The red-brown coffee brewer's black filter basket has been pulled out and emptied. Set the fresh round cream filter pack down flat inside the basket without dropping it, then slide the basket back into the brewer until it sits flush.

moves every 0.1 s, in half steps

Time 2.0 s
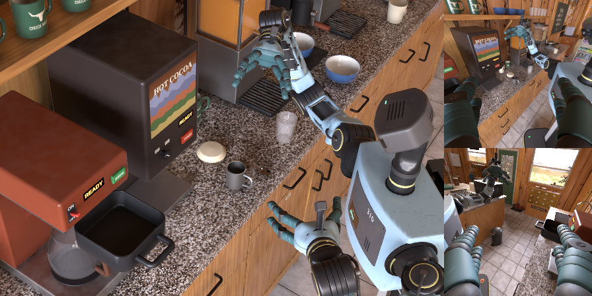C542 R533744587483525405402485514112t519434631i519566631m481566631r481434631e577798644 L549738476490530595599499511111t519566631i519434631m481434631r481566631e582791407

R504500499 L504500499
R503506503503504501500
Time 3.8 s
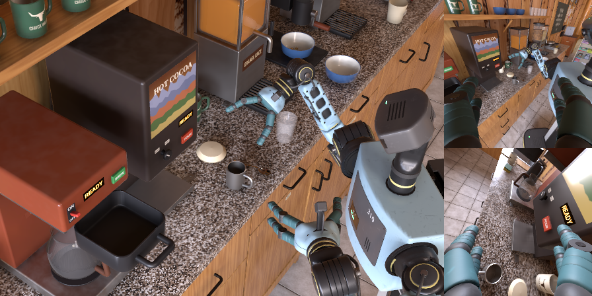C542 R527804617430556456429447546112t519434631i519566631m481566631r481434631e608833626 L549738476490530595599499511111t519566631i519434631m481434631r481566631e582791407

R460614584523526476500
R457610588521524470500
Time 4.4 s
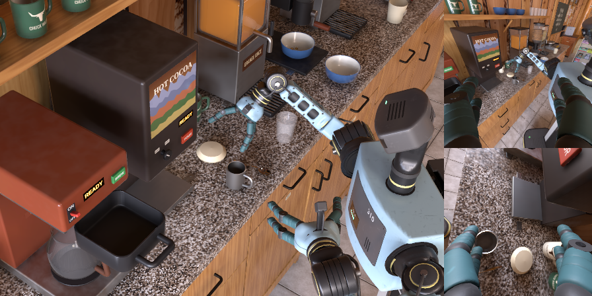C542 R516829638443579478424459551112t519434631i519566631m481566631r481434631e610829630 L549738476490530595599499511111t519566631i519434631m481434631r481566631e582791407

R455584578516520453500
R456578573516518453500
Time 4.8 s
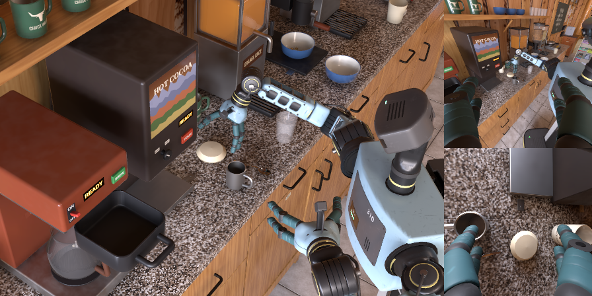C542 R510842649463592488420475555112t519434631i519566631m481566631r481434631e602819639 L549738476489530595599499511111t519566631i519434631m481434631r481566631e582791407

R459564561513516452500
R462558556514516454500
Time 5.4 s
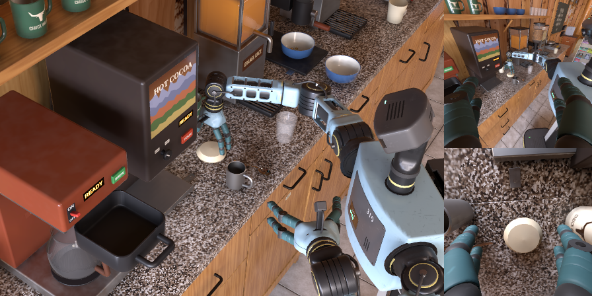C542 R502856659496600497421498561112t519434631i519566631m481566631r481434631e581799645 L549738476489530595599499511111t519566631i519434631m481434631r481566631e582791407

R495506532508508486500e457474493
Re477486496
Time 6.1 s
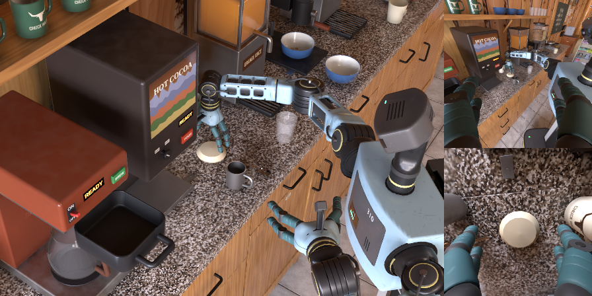C542 R502857663500600500423500563112t519434631i519566631m481566631r481434631e576796644 L549738476490530595599499511111t519566631i519434631m481434631r481566631e582791407

Re495530493
Re497550486
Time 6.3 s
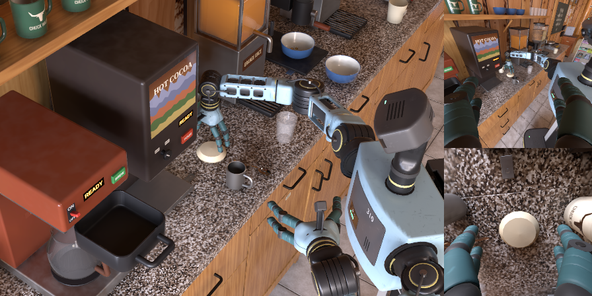C542 R501857663500600500422500563112t519434631i519566631m481566631r481434631e576796644 L549738476490530595599499511111t519566631i519434631m481434631r481566631e582791407

Re494570479
Re489576472
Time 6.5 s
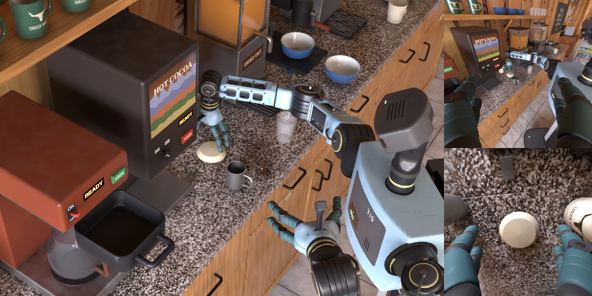C542 R501856663500600500422500563112t519434631i519566631m481566631r481434631e576801643 L549738476490530595599499511111t519566631i519434631m481434631r481566631e582791407

Re484580463
Re479570463
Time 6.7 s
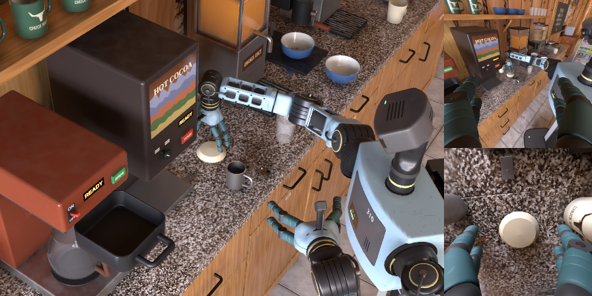C542 R501856663500600500422500563112t519434631i519566631m481566631r481434631e575807641 L549738476490530595599499511111t519566631i519434631m481434631r481566631e582791407

hold
hold
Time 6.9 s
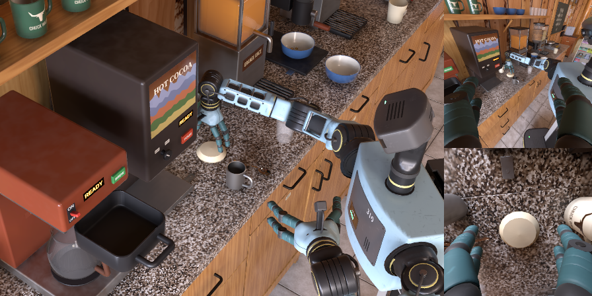C542 R501857663500600500423500563112t519434631i519566631m481566631r481434631e573812638 L549738476490530595599499511111t519566631i519434631m481434631r481566631e582791407

hold
hold
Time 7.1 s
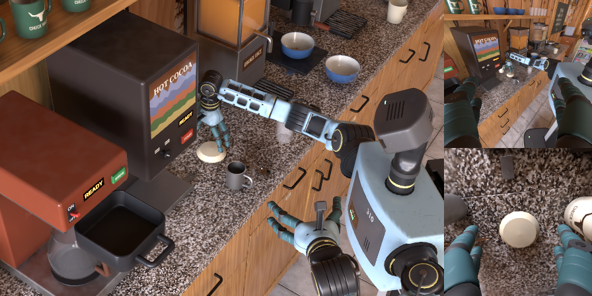C542 R502857663500600500423500563112t519434631i519566631m481566631r481434631e573813637 L549738476490530595599499511111t519566631i519434631m481434631r481566631e582791407

hold
R502502499
R503518501
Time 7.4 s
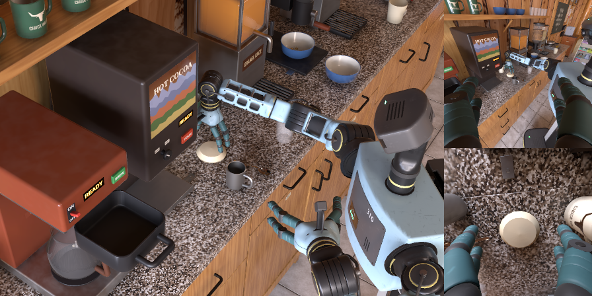C542 R502857663500600500423500563112t519434631i519566631m481566631r481434631e573813637 L549738476490530595599499511111t519566631i519434631m481434631r481566631e582791407

R503540503e500500500
R502562506e501504497
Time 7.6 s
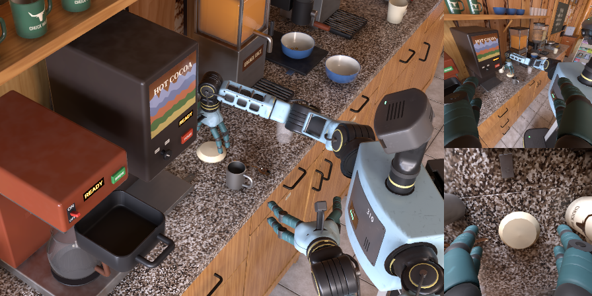C542 R501859663500600500423500563112t519434631i519566631m481566631r481434631e573813637 L549738476490530595599499511111t519566631i519434631m481434631r481566631e582791407

R503578507500502500500e497512493
R503582507
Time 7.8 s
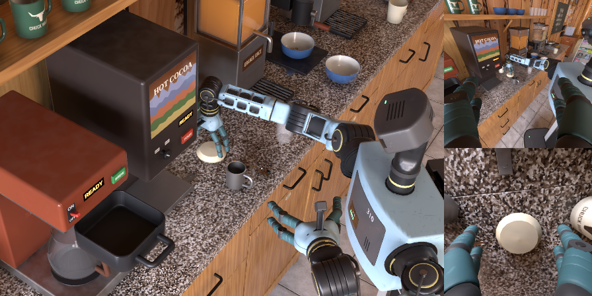C542 R501865664500600500423500563112t519434631i519566631m481566631r481434631e573813637 L549738476490530595599499511111t519566631i519434631m481434631r481566631e582791407

R503578503
R503564501
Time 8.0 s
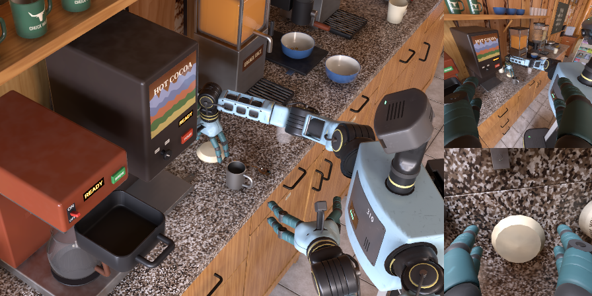C542 R501871664500600500423501564112t519434631i519566631m481566631r481434631e573815636 L549738476490530595599499511111t519566631i519434631m481434631r481566631e582791407

R504548499
R502528499
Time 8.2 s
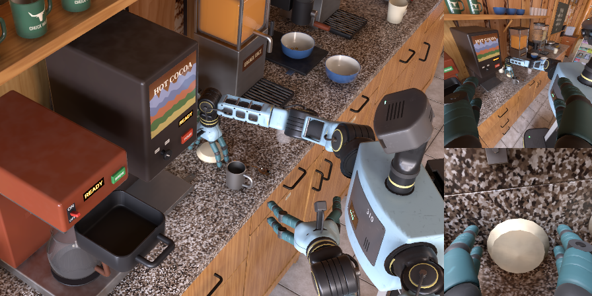C542 R501876664500600500423501564112t519434631i519566631m481566631r481434631e572816635 L549738476490530595599499511111t519566631i519434631m481434631r481566631e582791407

hold
hold
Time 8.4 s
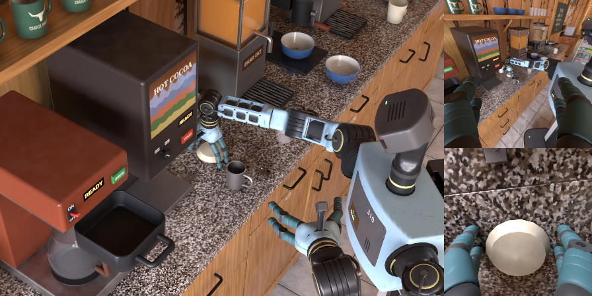C542 R502876664500600500423500564112t519434631i519566631m481566631r481434631e572816635 L550738475490530595599499511111t519566631i519434631m481434631r481566631e582791407

hold
hold
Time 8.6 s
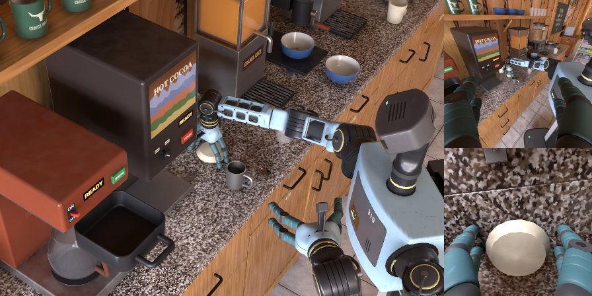C542 R501876664500600500423500564112t519434631i519566631m481566631r481434631e572816635 L550738475490530595599499511111t519566631i519434631m481434631r481566631e582791407

hold
Rt500506500i500494500m500494500r500506500
Rt500512500i500488500m500488500r500512500
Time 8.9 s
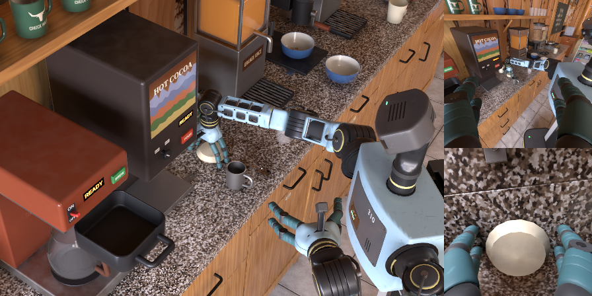C542 R501876664500600500423500564112t519434631i519566631m481566631r481434631e572816635 L550738475490530595599499511111t519566631i519434631m481434631r481566631e582791407

Rt500513500i500487500m500487500r500513500
Rt500505501i500496501m500496501r500504501
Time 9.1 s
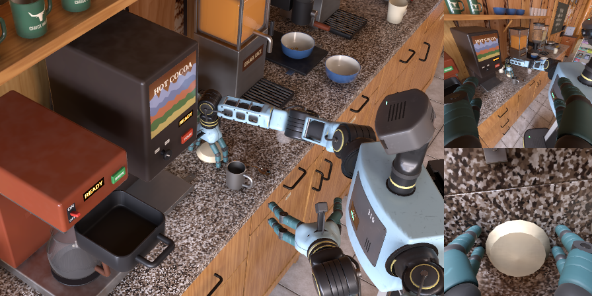C542 R501876664500600500423500564104t519441630i519561630m481561630r481440630e572816635 L549738475490530595599499511111t519566631i519434631m481434631r481566631e582791407

Rt500507502i500489503m500489503r500510503
Rt500507501i500489502m500489502r500510502
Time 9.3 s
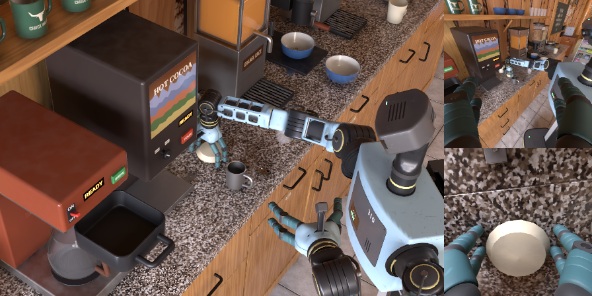C542 R501876664500600500423500564101t519442631i519559631m481559631r481441631e572816635 L549738475490530595599499511111t519566631i519434631m481434631r481566631e582791407

R504508500t500507501
R504504500
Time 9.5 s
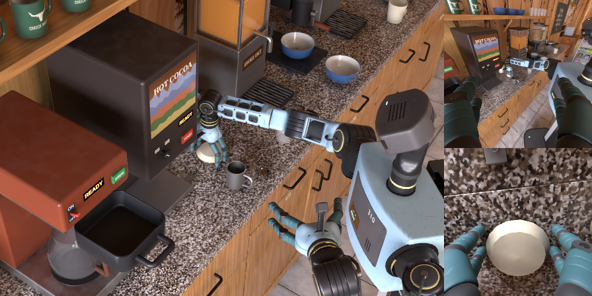C542 R501876664500600500423500564096t519445631i519556631m481557631r481442631e572816635 L550738475490530595599499511111t519566631i519434631m481434631r481566631e582791407

R503496501
R503488501
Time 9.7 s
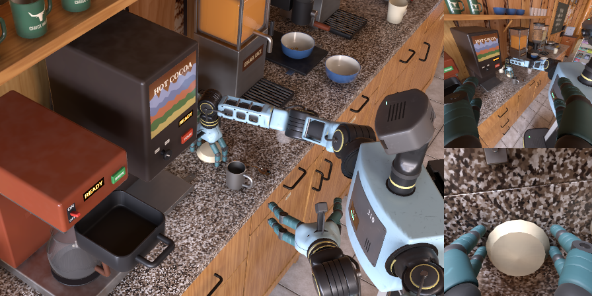C542 R501876664500600500423500564093t519446631i519555631m481557631r481443631e572816635 L549738475490530595599499511111t519566631i519434631m481434631r481566631e582791407

R503480501
R504472499
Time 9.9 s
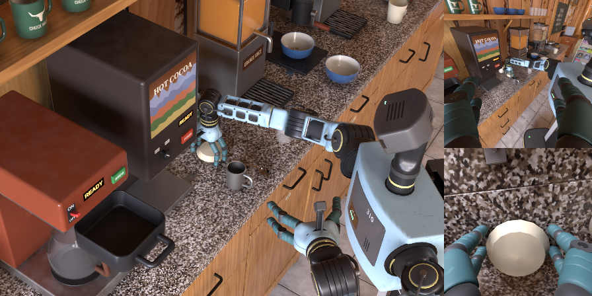C542 R501875664500600500423500564086t519448632i519550632m481557631r481443631e572816635 L549738476490530595599499511111t519566631i519434631m481434631r481566631e582791407

R504468499
R503474497
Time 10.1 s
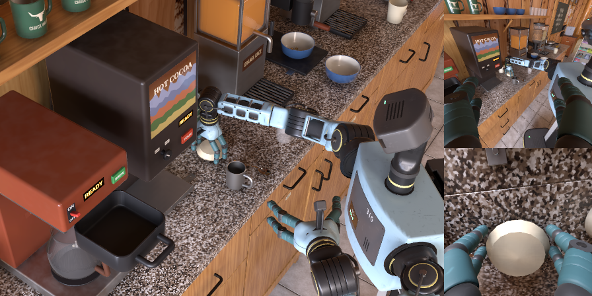C542 R501873664500600500423500564084t519449632i519549632m481557631r481443631e573815636 L549738476490530595599499511111t519566631i519434631m481434631r481566631e582791407

hold
hold
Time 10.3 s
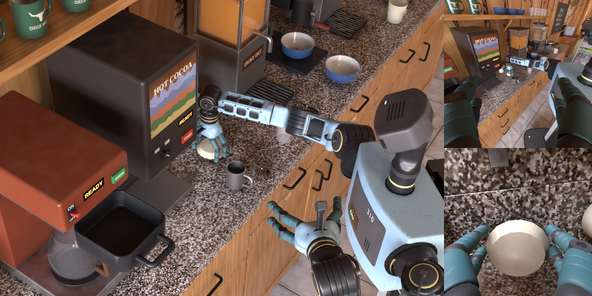C542 R501871664500600500423500564084t519449632i519549632m481557631r481443631e573815636 L549738476490530595599499511111t519566631i519434631m481434631r481566631e582791407

hold
hold
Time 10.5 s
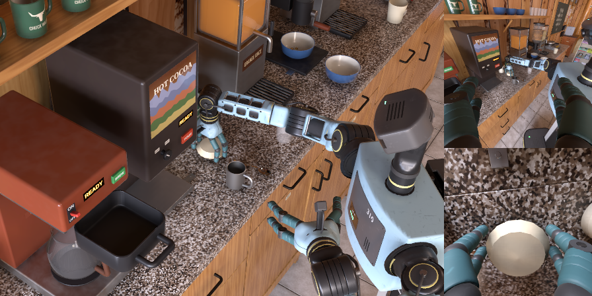C542 R501871664500600500423500564084t519449632i519549632m481557631r481443631e573815636 L549738476490530595599499511111t519566631i519434631m481434631r481566631e582791407

R504498499
L504498499
R504490499e498496494 L504492499e500492500
